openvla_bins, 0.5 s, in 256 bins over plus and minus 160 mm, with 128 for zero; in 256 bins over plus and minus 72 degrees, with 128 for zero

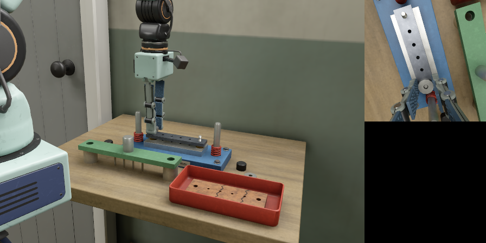R -71 5 844, -3 95 32, -38 28 -88, 27. Base. Camera 355, 3 -95 -31

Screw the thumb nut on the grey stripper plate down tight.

126 129 127 125 218 158 0 128 128 128
